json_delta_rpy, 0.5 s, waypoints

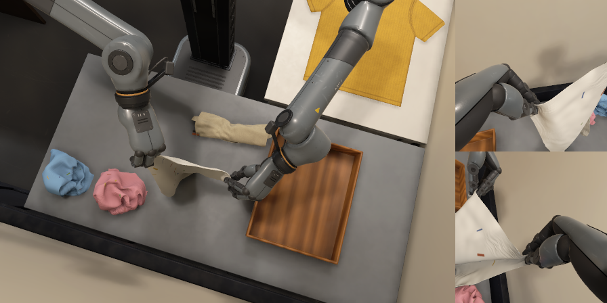R 639 134 439, 38 -20 -90, 70 70 14, 0, tips 14 44 124, 24 51 125, 6 51 126, -13 48 121. L 624 325 324, 8 -69 -72, -99 -1 -11, 0, tips 14 -40 124, 24 -49 124, 6 -52 126, -13 -48 121. Base. Camera 721 349 1165, -19 -6 -98, -30 95 0

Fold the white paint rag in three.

{"right": {"position": {"x": 8.5, "y": 0.6, "z": -8.0}, "rotation": {"roll": 8.1, "pitch": 6.6, "yaw": -11.0}, "thumb": {"thumb_x": 5.9, "thumb_y": 28.7, "thumb_z": -12.8}, "index": {"index_x": -1.8, "index_y": -16.7, "index_z": -7.3}, "middle": {"middle_x": 0.0, "middle_y": -11.1, "middle_z": -6.2}, "ring": {"ring_x": -0.4, "ring_y": -0.2, "ring_z": -0.1}}, "left": {"position": {"x": 13.5, "y": 15.8, "z": 21.1}, "rotation": {"roll": 9.0, "pitch": -0.8, "yaw": 1.2}, "thumb": {"thumb_x": 6.2, "thumb_y": -30.3, "thumb_z": -13.4}, "index": {"index_x": -1.8, "index_y": 16.6, "index_z": -7.2}, "middle": {"middle_x": 0.0, "middle_y": 11.1, "middle_z": -5.8}, "ring": {"ring_x": 0.5, "ring_y": 0.0, "ring_z": 0.0}}, "base": {"forward": 0.2, "left": 0.0, "turn_left": 0.0}}
